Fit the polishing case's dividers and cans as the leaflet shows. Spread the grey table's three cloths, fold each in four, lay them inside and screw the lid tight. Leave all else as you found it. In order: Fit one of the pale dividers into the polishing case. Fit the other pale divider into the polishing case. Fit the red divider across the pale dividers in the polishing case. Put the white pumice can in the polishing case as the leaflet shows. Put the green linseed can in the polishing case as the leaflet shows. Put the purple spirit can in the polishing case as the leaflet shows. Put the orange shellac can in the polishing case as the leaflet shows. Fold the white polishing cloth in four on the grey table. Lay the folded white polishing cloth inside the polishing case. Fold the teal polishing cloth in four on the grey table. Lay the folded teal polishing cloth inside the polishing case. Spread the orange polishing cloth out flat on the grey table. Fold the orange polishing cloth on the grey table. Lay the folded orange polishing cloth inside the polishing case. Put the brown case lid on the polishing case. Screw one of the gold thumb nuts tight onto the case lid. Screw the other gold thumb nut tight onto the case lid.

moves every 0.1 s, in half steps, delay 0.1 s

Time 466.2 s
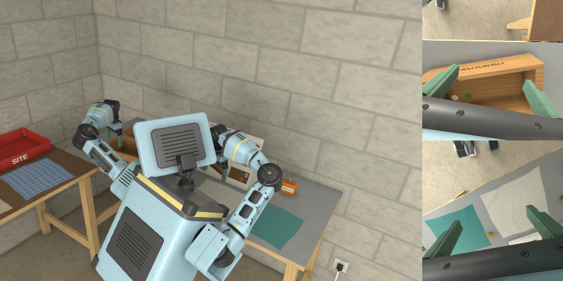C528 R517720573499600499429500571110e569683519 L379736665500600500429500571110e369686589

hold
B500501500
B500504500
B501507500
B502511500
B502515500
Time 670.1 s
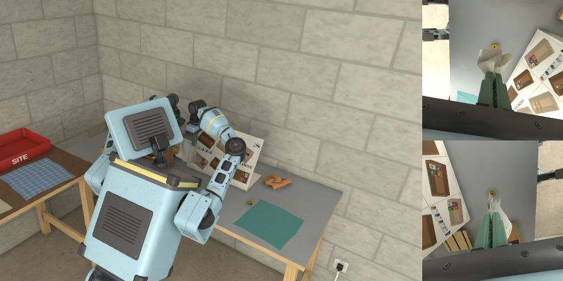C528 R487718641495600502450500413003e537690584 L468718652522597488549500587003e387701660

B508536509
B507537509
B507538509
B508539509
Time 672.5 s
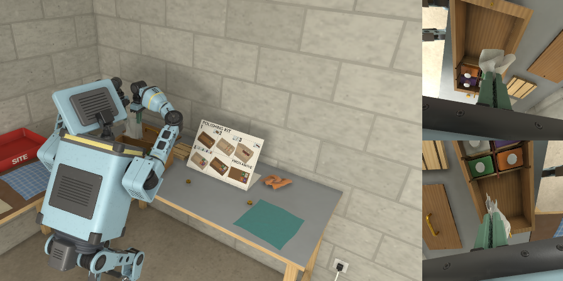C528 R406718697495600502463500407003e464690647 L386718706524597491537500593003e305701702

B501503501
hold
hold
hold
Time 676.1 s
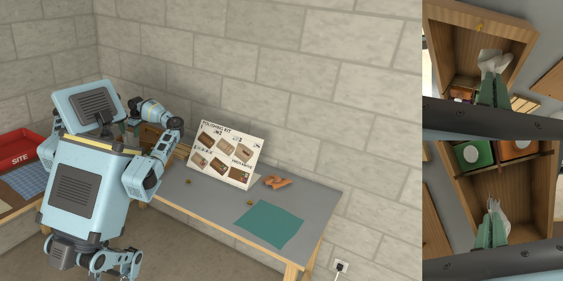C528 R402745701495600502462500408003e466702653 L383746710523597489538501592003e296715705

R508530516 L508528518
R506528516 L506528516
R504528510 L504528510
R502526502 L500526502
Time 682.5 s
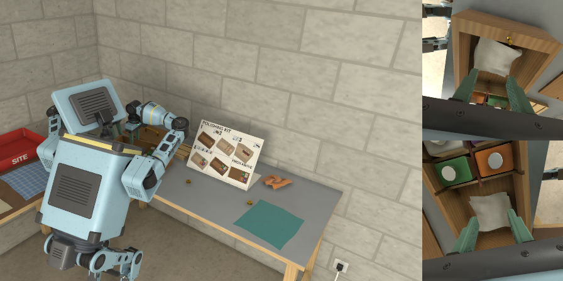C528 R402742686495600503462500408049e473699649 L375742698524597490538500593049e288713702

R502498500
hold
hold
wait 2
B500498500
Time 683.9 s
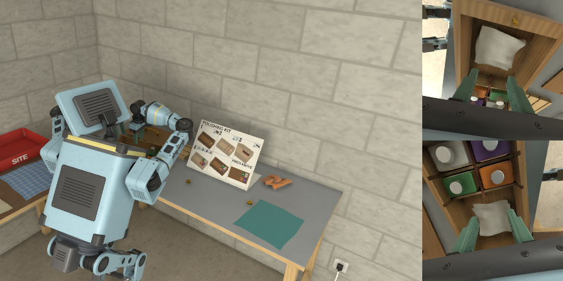C528 R410741681495600503461500408049e480699644 L383742694524597490538500592049e297713699

B497482497
L500500498 B497480497
B497478497
B496476496
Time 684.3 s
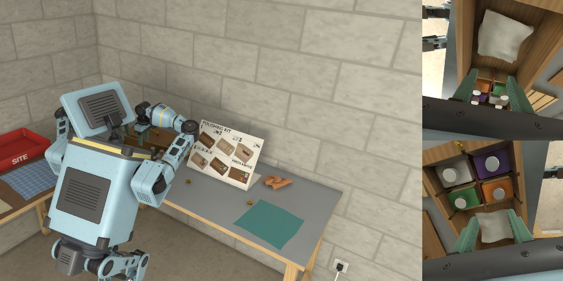C528 R418741676495600503460500408049e489699638 L391742689524597490539500592049e305713695

B496475496
B496474496
B496473496
B495471496
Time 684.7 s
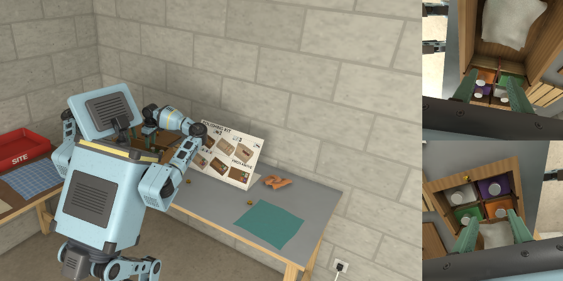C528 R430741670495600503459500409049e499699631 L403742683523597490540500592049e317713690

R500500500 B495469496
B495468495
B495467495
B495466495
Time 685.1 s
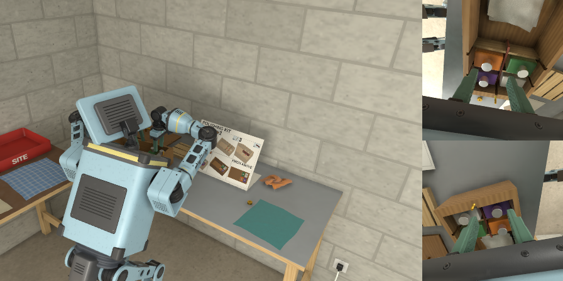C528 R445741661495600503458500409049e512699621 L418742674523597489542500591049e330713683

B495466495
B494465494
B494463494
B494462495
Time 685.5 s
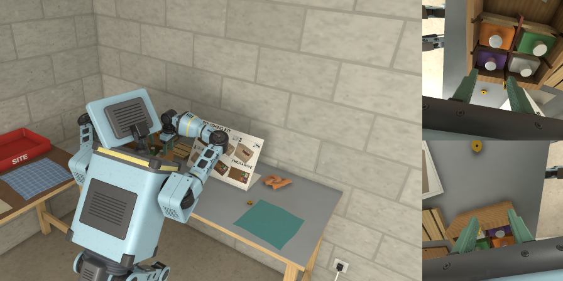C528 R458741652495600503456500410049e526699611 L432742667523597489543500590049e346713676

B494462495
B494462494
B494461494
B494461494
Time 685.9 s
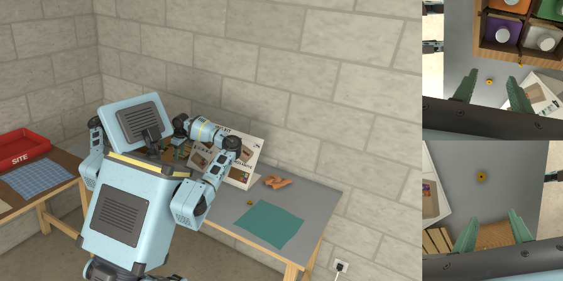C528 R474741642495600503455500411049e542699600 L448742657523597489545500589049e362713667

B494460494
B493460494
B493460494
B494460494
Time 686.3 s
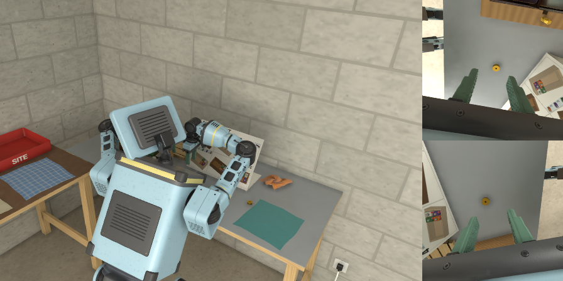C528 R491741631495600503453500412049e557699587 L465742646523597488546500589049e379713658

B494460494
B494461494
B494461494
B494461494
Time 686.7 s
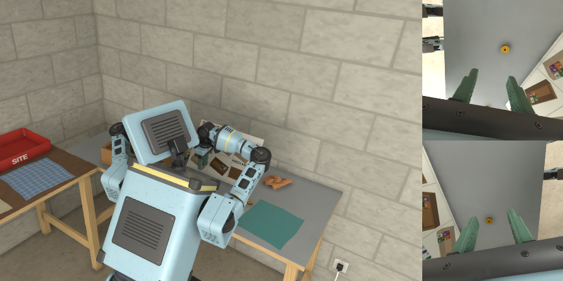C528 R507741620495600503451500413049e573699575 L481742635522597488548500588049e396713649

B494461495
B494461495
B494462494
B494463494
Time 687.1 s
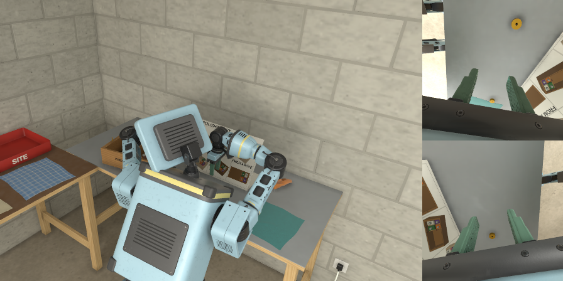C528 R522741608495600503450500413049e587699562 L497742624522597487549500587049e412713640

B494464495
B494464495
B494465495
B495466495
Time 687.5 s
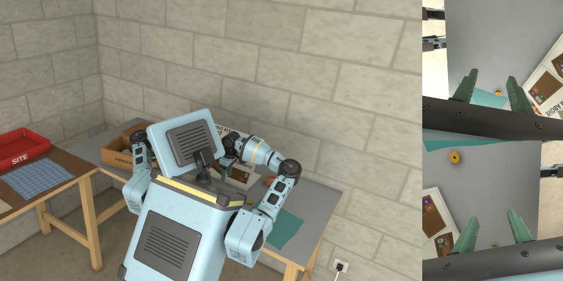C528 R536741597495600503449500414049e601699550 L511742614522597487551500586049e426713630

B495468495
B495469495
B495470495
B496472496
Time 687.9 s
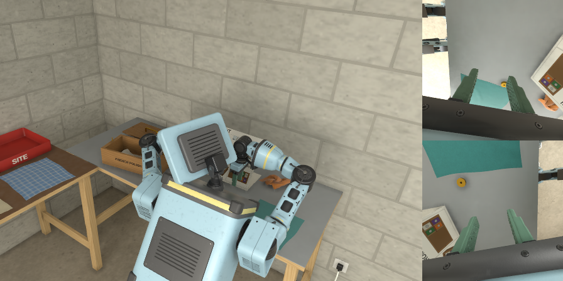C528 R549741588496600503447500415049e612699540 L524742605522597487552500585049e439713623

B496473496
B496474496
B496475496
B496477497
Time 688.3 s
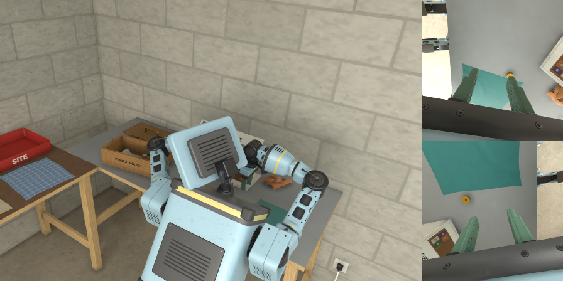C528 R559741580496600503446500416049e622699531 L534742597522597486553500585049e450713616

B497479497
B497481497
B497482497
B498483498
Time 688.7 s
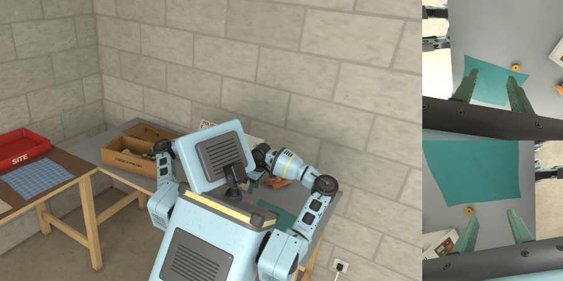C528 R566741574496600503445500416049e629699524 L542742591522597486554500584049e458713611

B498485498
B498488498
B498490498
B499491499
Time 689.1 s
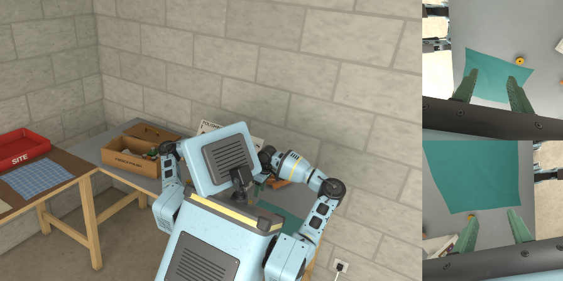C528 R571741569496600503445500417049e634699520 L547742587521597486554500584049e463713607

B499493499
B499495499
B499497499
hold
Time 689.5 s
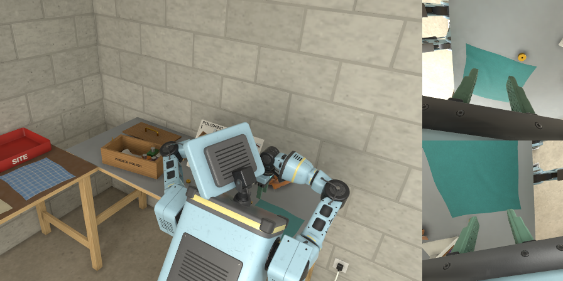C528 R574741568496600503445500417049e636699518 L549742585521597486555500584049e465713606

hold
hold
R504502502500504500500 L502502496500496500500
R510504506500510500500 L504504490500490502500
R520506511500516500500 L506506484502484504500
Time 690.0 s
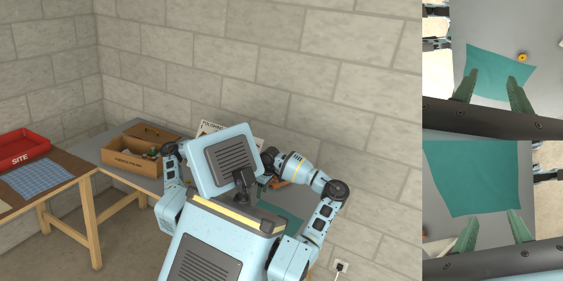C528 R574741568496600504443501418049e636699518 L549742585522597486553500585049e466713606

R528510515500522500500 L511510478502478504500
R534512519498528500500 L513512472502472504500
R537514523498532500500 L513514468502468506500
R539514525500534500500 L515514466502466508500
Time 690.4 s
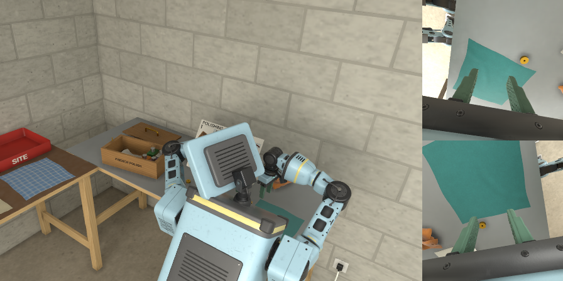C528 R580744572497600503429500430049e638700517 L552744579520598492536500593049e470710606

R539514523500534500500 L515514466500466506497
R539514523498536500500e506500494 L515516464500466506500e532478497
R539514523498536500497 L515516466500466506500e536476495
R537514521500534500500 L517518468500466506500e540480495
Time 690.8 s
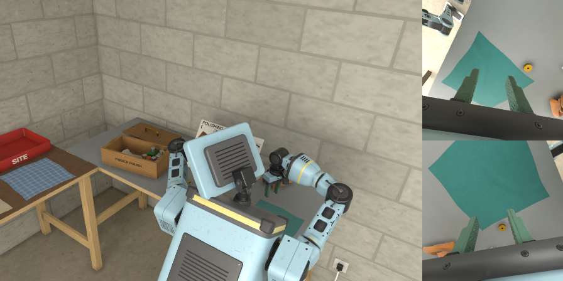C528 R589747577497600503412499452048e639701516 L555748572516599497511501599046e478706605

R535518521500534500500 L521522471500468506500
R530520519498534498500 L523528473498468506500
R524522517498534498500 L525530475498466504500
R518526514500534500500 L527530475498466504500
